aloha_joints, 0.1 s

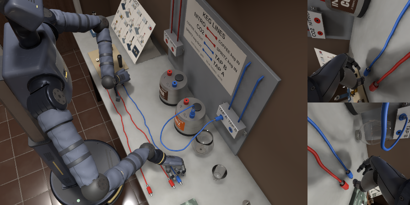R joints 26 58 -65 94 -7 -56 46, 510 -434 926, 13 -63 -76, 98 20 0, 13, tips 15 27 123, 16 67 124, 7 44 74, -10 41 66, -21 39 59. L joints 57 26 -118 106 21 -110 98, 373 218 923, -13 63 -77, -98 -20 0, 13, tips 15 -27 124, 15 -67 124, 6 -43 74, -10 -40 66, -21 -39 59. Torso joints 908. Base. Camera 276 -844 2180, 15 55 -82, 96 -27 0
[0.996, 0.459, -2.057, 1.842, 0.360, -1.912, 1.709, 0.13, 0.015, -0.027, 0.124, 0.015, -0.067, 0.124, 0.006, -0.043, 0.074, -0.010, -0.040, 0.066, -0.021, -0.039, 0.059, 0.462, 1.007, -1.141, 1.637, -0.121, -0.976, 0.809, 0.14, 0.015, 0.027, 0.123, 0.016, 0.067, 0.124, 0.007, 0.044, 0.074, -0.010, 0.041, 0.066, -0.021, 0.039, 0.059, 0.908, 0.000, 0.000, 0.000]

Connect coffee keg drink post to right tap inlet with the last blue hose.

[0.963, 0.443, -2.064, 1.783, 0.335, -1.878, 1.716, 0.14, 0.015, -0.025, 0.124, 0.015, -0.069, 0.125, 0.006, -0.043, 0.075, -0.010, -0.040, 0.066, -0.021, -0.039, 0.060, 0.444, 0.968, -1.142, 1.572, -0.164, -0.945, 0.837, 0.13, 0.015, 0.026, 0.124, 0.015, 0.068, 0.125, 0.006, 0.044, 0.074, -0.010, 0.040, 0.066, -0.021, 0.039, 0.059, 0.908, 0.000, 0.000, 0.000]
